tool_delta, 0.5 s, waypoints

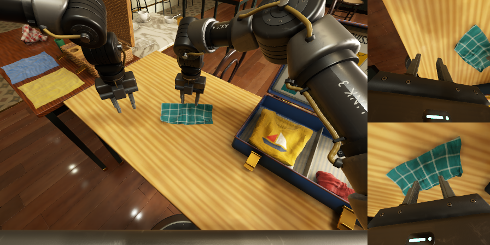R 25 474 484, 0 100 0, 97 0 -24, 49. L -202 403 383, -1 100 0, 92 1 39, 40. Base. Head 0 52. Camera 556, 0 79 61, 100 0 0

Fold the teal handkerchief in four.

R507488555500500477500 L499500500500500500500 B500500500
